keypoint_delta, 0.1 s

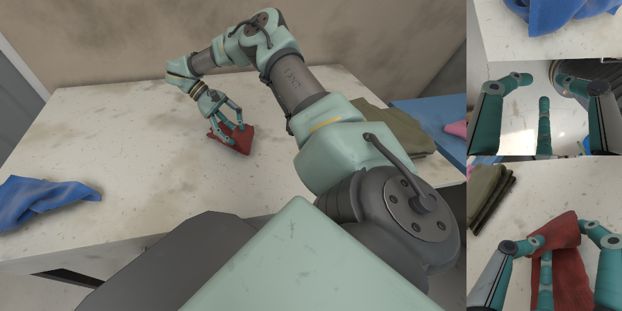R 20 423 461, 73 56 -38, -66 71 -23, 36, tips 0 -8 146, 48 28 147, -10 10 147. L -531 363 71, 19 97 17, 73 -25 64, 39, tips 0 28 146, 24 -14 147, -24 -14 146. Base. Head -42 50. Camera 1261, 0 77 64, 100 0 0

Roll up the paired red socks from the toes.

R494501510484515490502492499t500507497i500500500m509490494 L500500500503499503496501497t500500500i500499500m500500500 B500500500
